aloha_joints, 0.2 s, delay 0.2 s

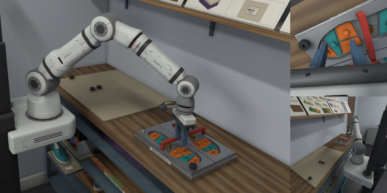R joints 59 41 80 0 58 139, 383 -539 107, 1 0 -100, 32 95 0, 43. Torso joints 508. Base. Camera -442 -1271 763, 59 69 -41, 78 -62 9
[1.033, 0.722, 1.404, 0.005, 1.011, 2.434, 0.39, 0.508, 0.000, 0.000, 0.000]

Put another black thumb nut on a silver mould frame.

[0.890, 0.525, 1.760, 0.006, 0.862, 1.948, 0.39, 0.508, 0.000, 0.000, 0.000]
